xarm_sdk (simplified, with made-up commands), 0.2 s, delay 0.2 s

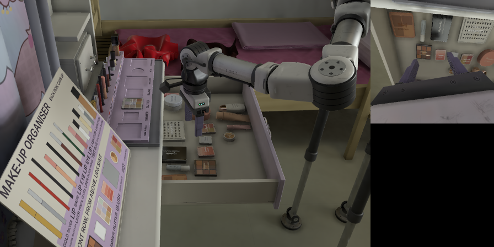R 668 9 149, 0 0 -100, 14 -99 0, 72. Base. Camera 884 899 804, -17 -80 -58, -98 20 2
arm.set_servo_cartesian([668.0, 8.9, 148.6, 179.9, 0.2, 8.3])
arm.set_gripper_position(554)
base.move(0.0, 0.0, 0.0)

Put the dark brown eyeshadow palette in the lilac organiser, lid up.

arm.set_servo_cartesian([639.0, 48.6, 71.4, 180.1, 0.1, -11.1])
